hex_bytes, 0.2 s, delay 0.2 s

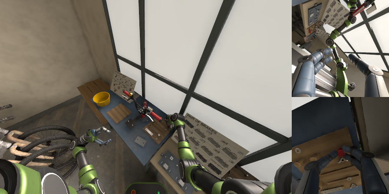R 224 881 498, 1 100 0, 50 -1 -87, 11, tips 0 -15 145, 12 13 146, -12 14 146. L -255 650 287, 99 -9 -9, 0 -69 73, 40, tips 0 29 146, 12 -28 147, -12 -28 146. Base. Camera 1703, 0 69 72, 100 0 0

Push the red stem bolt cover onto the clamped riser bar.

6569196CD8058116BEFFF8008008008008008008008008007FB7FE7FF800800800AE8800800800800800800800800800800800800
